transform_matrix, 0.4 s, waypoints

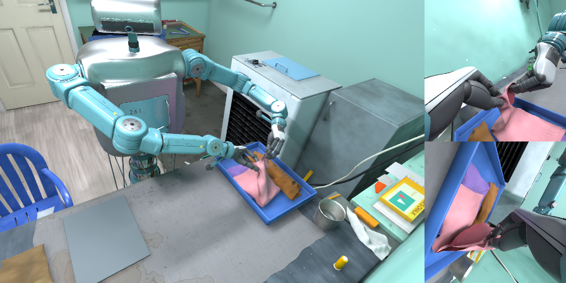R 499 306 137, 77 46 -44, -57 81 -15, 0, tips 13 41 125, 23 48 125, 2 50 127. L 484 379 160, 24 -54 -81, -83 31 -45, 0, tips 15 -38 125, 21 -50 125, 4 -48 125. Base. Camera 945 -253 814, -62 46 -64, 53 84 9
right matrix: -0.288 -0.573 0.768 0.499 -0.368 0.806 0.463 0.306 -0.884 -0.149 -0.443 0.137; gripper: 0.000; thumb: 0.013 0.041 0.125; index: 0.023 0.048 0.125; middle: 0.002 0.050 0.127
left matrix: -0.498 -0.834 0.236 0.484 -0.781 0.312 -0.541 0.379 0.378 -0.454 -0.807 0.160; gripper: 0.000; thumb: 0.015 -0.038 0.125; index: 0.021 -0.050 0.125; middle: 0.004 -0.048 0.125
base: 0.000 0.000 0.000

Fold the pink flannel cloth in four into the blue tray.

right matrix: -0.233 -0.618 0.751 0.486 -0.443 0.755 0.484 0.303 -0.866 -0.220 -0.449 0.118; thumb: 0.017 0.065 0.114; index: 0.019 0.032 0.118; middle: 0.005 0.039 0.121
left matrix: -0.496 -0.818 0.290 0.465 -0.793 0.291 -0.536 0.376 0.354 -0.496 -0.793 0.137; thumb: 0.018 -0.066 0.113; index: 0.019 -0.032 0.117; middle: 0.005 -0.040 0.121
